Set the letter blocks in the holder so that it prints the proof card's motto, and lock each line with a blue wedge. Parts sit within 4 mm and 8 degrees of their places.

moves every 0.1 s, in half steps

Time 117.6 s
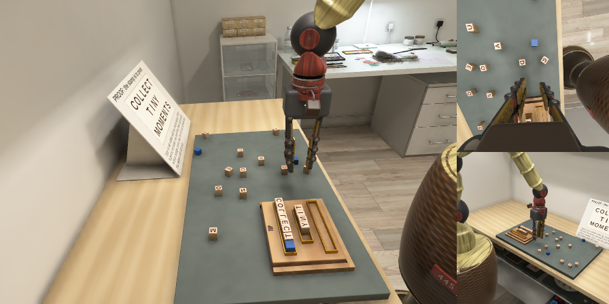C532 R539593391499600499600501494032e602443365

R516518604503504499500
R515518593503504499500
R513516580502504501500
R511512559
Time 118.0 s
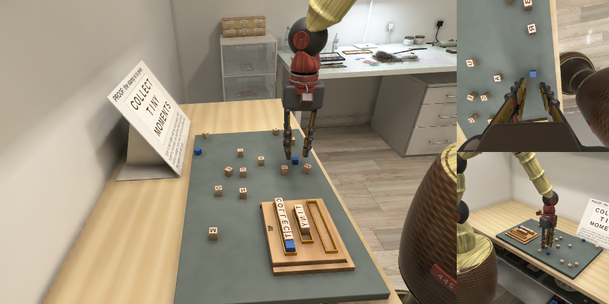C532 R542598410499600499600501491032e599447375

R506508540504502500500
R504504518
hold
hold
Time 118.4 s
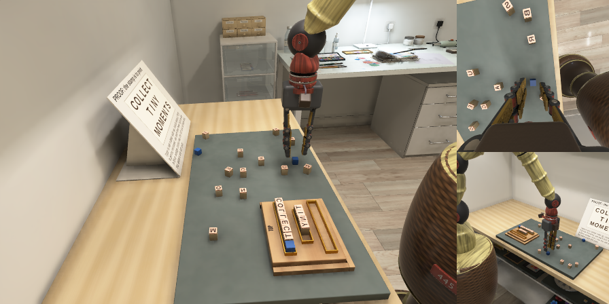C532 R543599414499600501600501491032e598448378

hold
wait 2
R503494499
R504494497
hold
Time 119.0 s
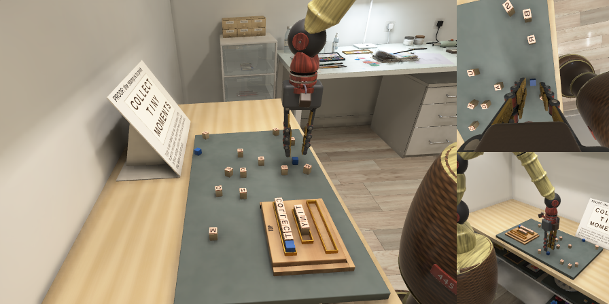C532 R543598414499600501600501491032e599448378

hold
hold
R502504501500502500500
R502512501
R502522501500502500500
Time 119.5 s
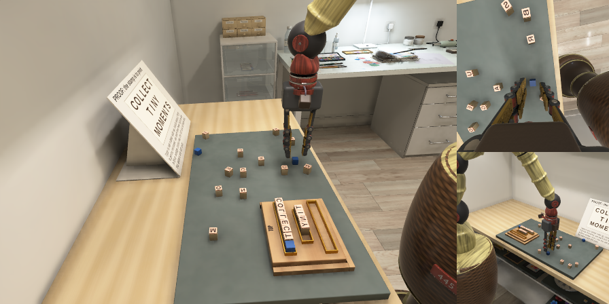C532 R543600414499600501599501490032e598449378

R503526499
R503522499
R501512498
hold
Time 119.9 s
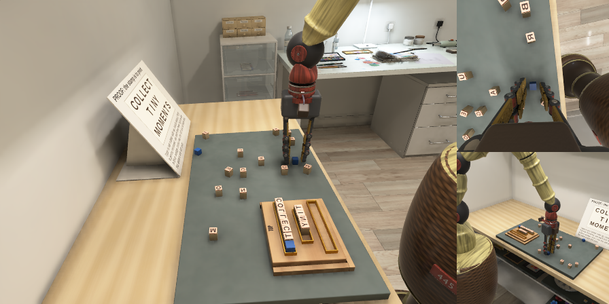C532 R543605414499600501599501489032e595451380

hold
R503496499499500502468
hold
hold
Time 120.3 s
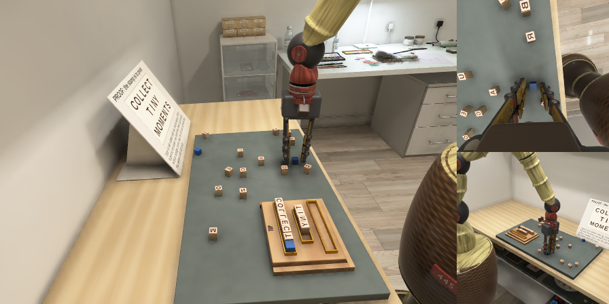C532 R543605414499600500599501489032e595451380

hold
hold
hold
hold
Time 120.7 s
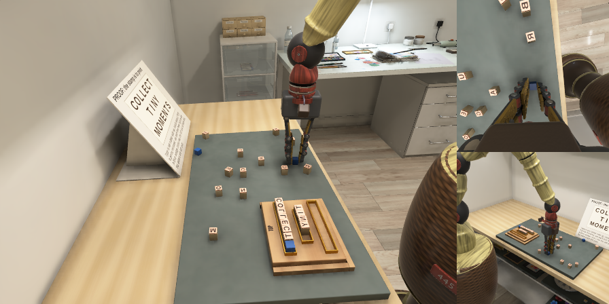C532 R543605414499600500599501489015e595451380

hold
hold
hold
hold
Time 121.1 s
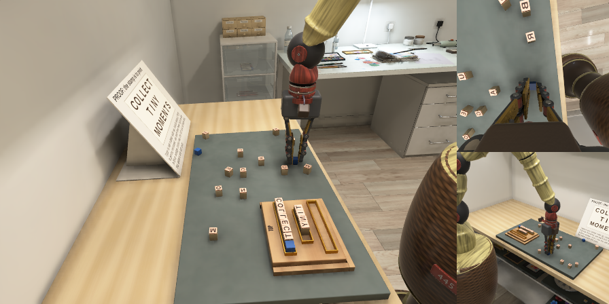C532 R543605414499600500599501489015e595451380

hold
hold
hold
R503472499
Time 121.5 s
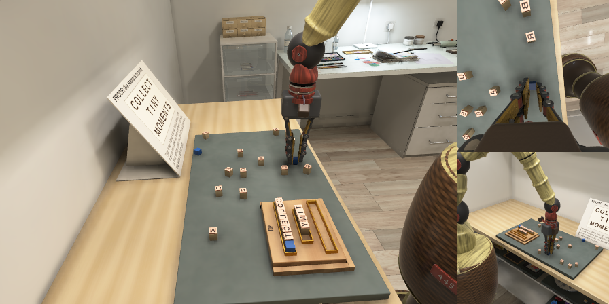C532 R543605414499600500599501489015e595451380

R502450496
R501452485
R499472468
R494482444499498497500
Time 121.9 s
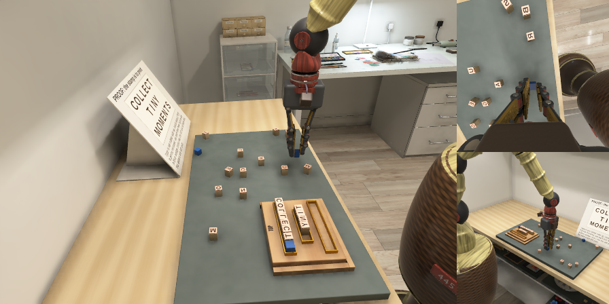C532 R542597411498600501599502489015e599447376

R489478421500496500500
R487472399500494500500
R486468383499494502500
R485472378497494501500
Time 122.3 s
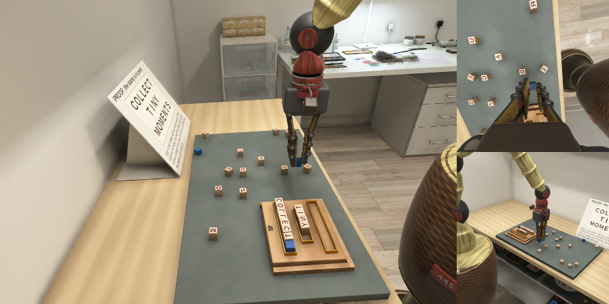C532 R539593391499600502600501493015e602443365

R485480378498494499500
R485488378497494494500
R485492378497494489500
R483498377496494486500
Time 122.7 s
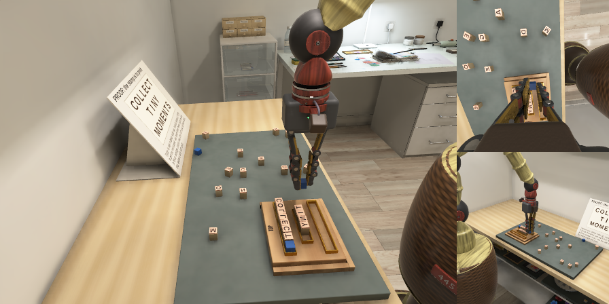C532 R536590366503600502600497497015e601442355

R484504379496496486500
R489508391498496487500
R491506408498496487500
R494504433496498486500
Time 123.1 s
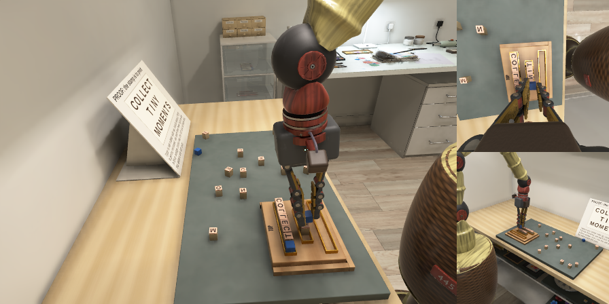C532 R533592343513599502599487501015e594445346

R494504456498498487500
R498502478498500492500
R501500494
hold
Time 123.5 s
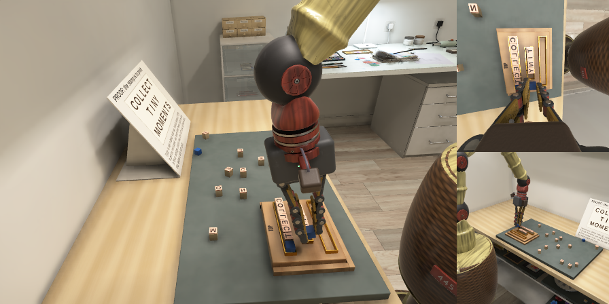C532 R532593337519598501598481501015e589447344

hold
hold
hold
hold
